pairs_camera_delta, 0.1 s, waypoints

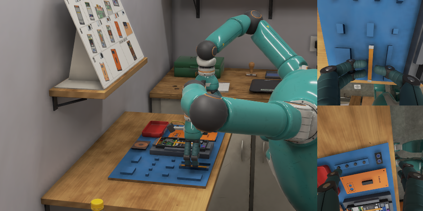R 175 27 1944, 2 95 31, 91 10 -39, 126, tips 0 -75 146, 12 74 147, -12 74 147. L 110 183 1641, 2 96 28, 25 -27 93, 14, tips 0 16 130, 12 -15 131, -12 -15 131. Base. Camera 1602, -2 -95 -30

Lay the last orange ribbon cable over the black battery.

R: position x=+0 y=+0 z=+0 thumb thumb_x=+0 thumb_y=+0 thumb_z=+0 index index_x=+0 index_y=+0 index_z=+0 middle middle_x=+0 middle_y=+0 middle_z=+0 | L: position x=+0 y=+0 z=+0 rotation rx=+0.0 ry=-0.1 rz=+0.0 grip=-1 thumb thumb_x=+0 thumb_y=-1 thumb_z=-1 index index_x=+0 index_y=+1 index_z=+0 middle middle_x=+0 middle_y=+1 middle_z=+0 | base forward=-1 left=+0 turn_left=+0.0
